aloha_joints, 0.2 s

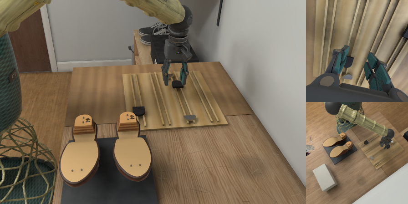R joints 128 5 45 89 -43 -60 134, 764 88 78, -1 -1 -100, -98 -17 1, 53. Torso joints 443. Base. Camera 694 -889 655, -1 82 -58, 100 3 3
[2.238, 0.088, 0.778, 1.552, -0.754, -1.046, 2.340, 0.48, 0.443, 0.000, 0.000, 0.000]

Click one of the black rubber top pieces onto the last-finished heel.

[2.208, 0.049, 0.785, 1.500, -0.752, -1.042, 2.345, 0.48, 0.443, 0.000, 0.000, 0.000]
